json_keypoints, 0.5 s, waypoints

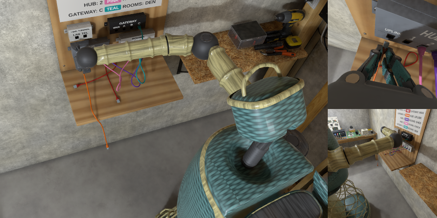R 879 231 1006, 56 -6 -83, -10 -99 0, 12. Base. Camera -175 522 2260, 45 -35 -82, -46 -88 12
{"arm": {"points": [811.5, 238.1, 1105.7, 880.2, 247.0, 1006.4, 877.0, 215.7, 1006.4]}, "base": [0.0, 0.0, 0.000]}

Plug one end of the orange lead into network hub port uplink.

{"arm": {"points": [813.3, 237.7, 1094.5, 881.8, 241.0, 995.5, 879.8, 220.9, 995.5]}}
